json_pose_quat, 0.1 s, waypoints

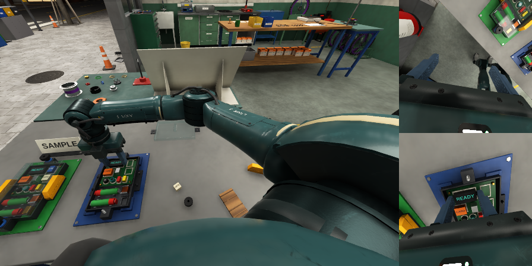R 518 7 41, 0 0 -100, -50 -86 1, 50. L 421 416 238, 0 0 -100, 0 -100 0, 110. Base. Head -37 44. Camera 95 -49 478, 58 -43 -69, -60 -80 0
{"right": {"position": [0.518, 0.007, 0.041], "rotation": [0.003, 0.965, -0.261, -0.002], "gripper": 0.050}, "left": {"position": [0.421, 0.416, 0.238], "rotation": [0.000, 1.000, 0.000, 0.000], "gripper": 0.110}, "base": [0.000, 0.000, 0.000], "head": [-0.640, 0.768]}

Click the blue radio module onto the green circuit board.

{"right": {"position": [0.518, 0.006, 0.054]}, "left": {"position": [0.421, 0.416, 0.237]}, "head": [-0.631, 0.764]}
